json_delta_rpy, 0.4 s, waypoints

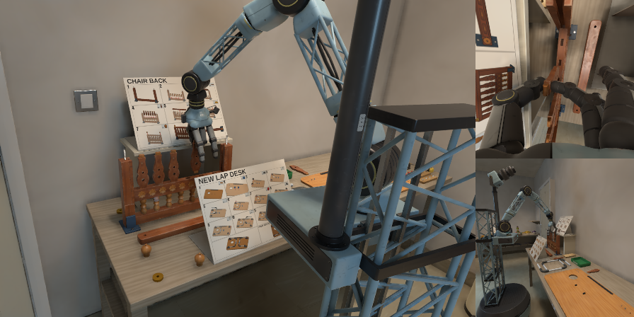R 688 284 1042, 19 -9 -98, -96 -22 -17, 6, tips 0 -28 176, 30 91 178, 0 1 167, -30 90 178. Base. Camera -519 640 1469, 85 -38 -35, -39 -92 6

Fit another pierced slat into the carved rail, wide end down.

{"arm": {"position": {"x": 11.7, "y": -59.2, "z": -0.9}, "rotation": {"roll": -0.1, "pitch": 0.1, "yaw": 0.0}, "grip": 0.00, "thumb": {"thumb_x": 0.0, "thumb_y": 23.0, "thumb_z": -7.0}, "index": {"index_x": 0.0, "index_y": 0.1, "index_z": -0.1}, "middle": {"middle_x": 0.0, "middle_y": -9.5, "middle_z": -4.9}, "ring": {"ring_x": 0.0, "ring_y": 0.1, "ring_z": -0.1}}, "base": {"forward": -0.2, "left": 0.0, "turn_left": 0.0}}
